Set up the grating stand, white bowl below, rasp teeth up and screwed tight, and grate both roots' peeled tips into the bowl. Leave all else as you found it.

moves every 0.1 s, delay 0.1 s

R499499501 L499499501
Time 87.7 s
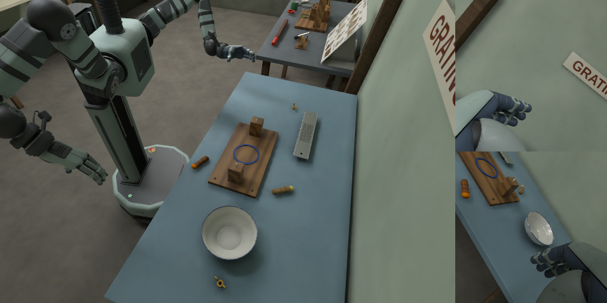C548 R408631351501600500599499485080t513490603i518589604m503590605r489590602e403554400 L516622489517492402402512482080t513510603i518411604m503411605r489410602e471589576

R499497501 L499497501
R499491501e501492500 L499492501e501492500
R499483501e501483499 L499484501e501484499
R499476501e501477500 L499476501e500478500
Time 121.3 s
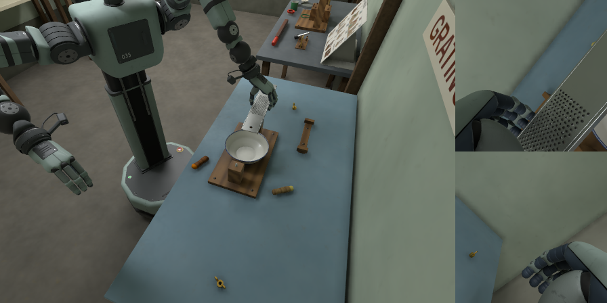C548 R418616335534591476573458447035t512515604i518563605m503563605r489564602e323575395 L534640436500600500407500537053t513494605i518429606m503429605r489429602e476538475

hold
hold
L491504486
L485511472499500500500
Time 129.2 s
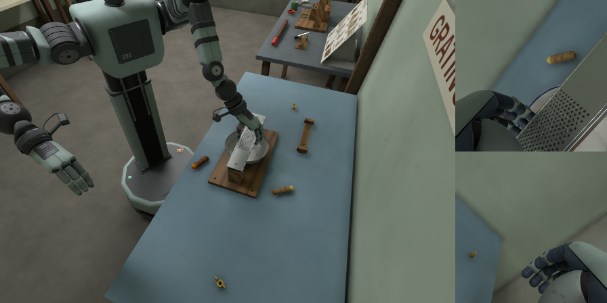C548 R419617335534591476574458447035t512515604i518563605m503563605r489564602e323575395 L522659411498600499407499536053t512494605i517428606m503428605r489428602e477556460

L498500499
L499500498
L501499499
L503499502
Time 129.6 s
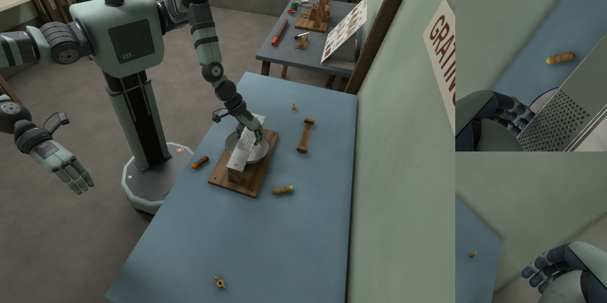C548 R419616335534591476573458447035t512515604i518563605m503563605r489564602e323575395 L522659410498600500407498536053t512494605i517429606m503428605r489428602e477557459

L503500504t502483499i500510499
L501500506
L498499505
L496499503
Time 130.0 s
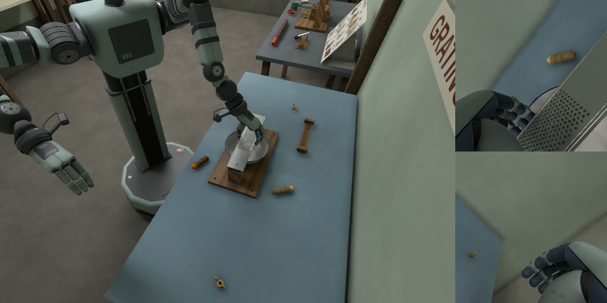C548 R419617335534591476573458447035t512515604i518563605m503563605r489564602e323575395 L522660411498600499407498537053t513494605i518429605m503428605r489428602e477557460

L496499501
L496499499
L497499499
L499500500
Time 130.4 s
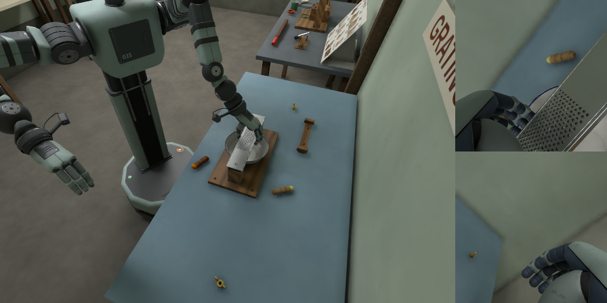C548 R419616335534591476574458447035t512515604i518563605m503563605r489564602e323575395 L522660411498600499407499536053t513494605i517428605m503428605r489428602e477556459

L500500501
hold
L500499502
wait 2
L500501502
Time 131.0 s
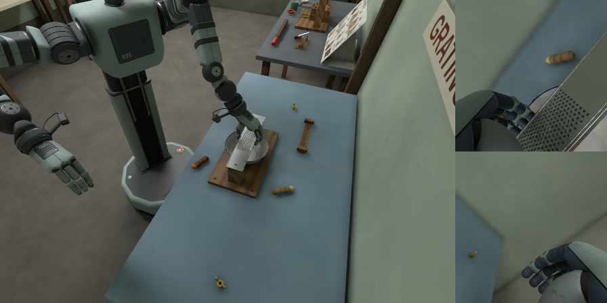C548 R419617335534591476573458447035t512515604i518563605m503563605r489564602e323575395 L522660411498600499407498537053t513494605i517428605m503428605r489428602e477557459

L500504502t500488499i500508500m500504500r501502500
Lt500496500i500503500m500501500r500501500
Lt500501500i500499500m500499500r500499500
hold
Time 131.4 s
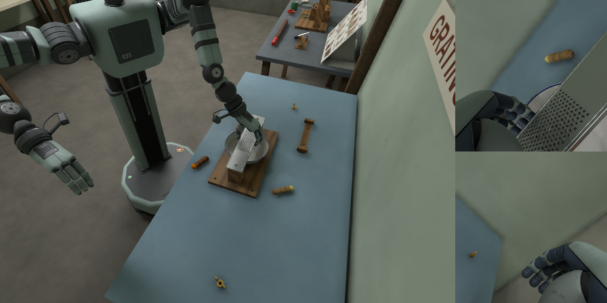C548 R419617335534591476573458447035t512515604i518563605m503563605r489564602e323575395 L522661411498600499407498537054t513494605i518428605m503428605r489428602e477558459

Li500499500m500499500r500499500
Lt500501500i500499500m500499500r500499500
Lt500503500i500497500m500497500r500497500
Lt500505500i500494500m500495500r500494500
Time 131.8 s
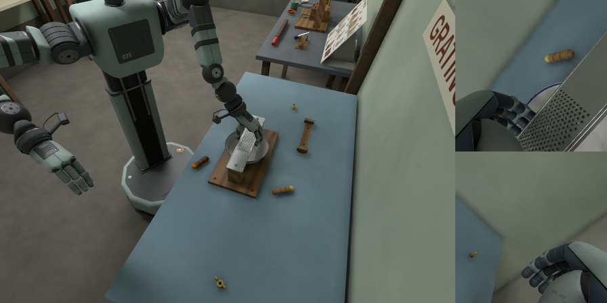C548 R419616335534591476573458447035t512515604i518563605m503563605r489564602e323575395 L522661411498600499407498536057t513496605i518426605m503426605r489426602e477558459

Lt500504500i500495500
hold
L500498501t500502500i500498500m500498500r500498500
L500490501t500502500m500498500r500498500
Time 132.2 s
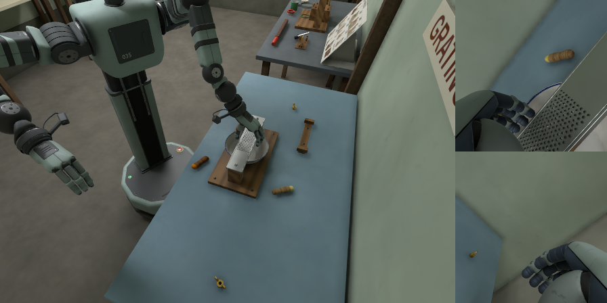C548 R419616335534591476573458447035t512515604i518563605m503563605r489564602e323575395 L522661411498600499407498536067t513500605i518421605m503421605r489421602e477558459

L500479501m500498500
L500467502
L500460502
L500472502
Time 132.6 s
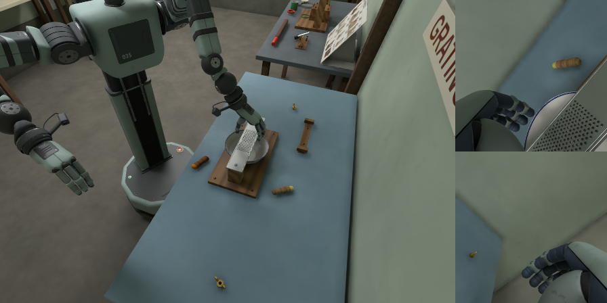C548 R419617335534591476573458447035t512515604i518563605m503563605r489564602e323575395 L522651411498600499407499536070t512502605i518419605m503419605r489419602e475552462

L500489501
hold
hold
hold
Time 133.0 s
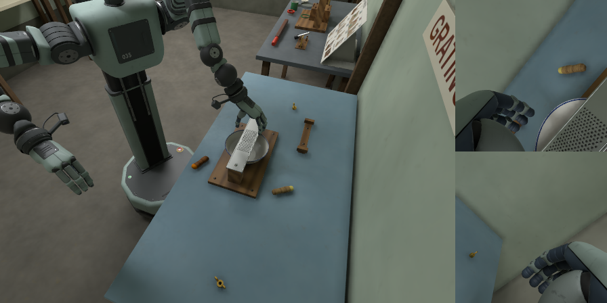C548 R419617335534591476573458447035t512515604i518563605m503563605r489564602e323575395 L522646411498600499407498536070t512502605i518419605m503419605r489419602e474548464

hold
Li500499500
L500499502t500502500i501497500m500498500r500506500
Lt500505499i501495499m501496500r501526494
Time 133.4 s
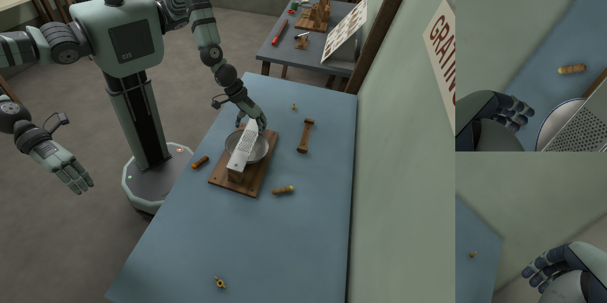C548 R418616335534591476573458447035t512515604i518563605m503563605r489564602e323575395 L522646411498600499407498536071t512502605i518419605m503419605r489419602e474548464

Lt500507499i502494499m502493500r502543475
Lt500506499i502494499m502493500r502538460
Lt500504499r502522460
hold
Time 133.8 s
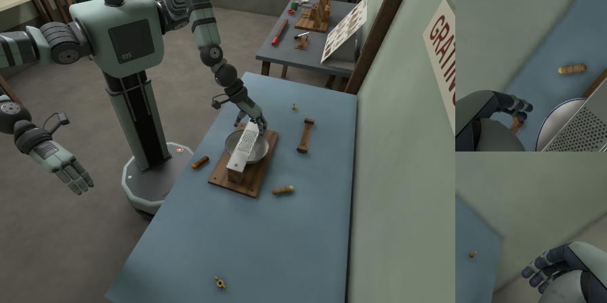C548 R419617335534591476573458447035t512515604i518563605m503563605r489564602e323575395 L522646411498600499407498536080t512510604i520411604m505412605r491464572e474548464

hold
Lr500500497
L508501512500498500500t500492501i500504501m500503500
L523503531500495500500t500489501i500507501m500507500
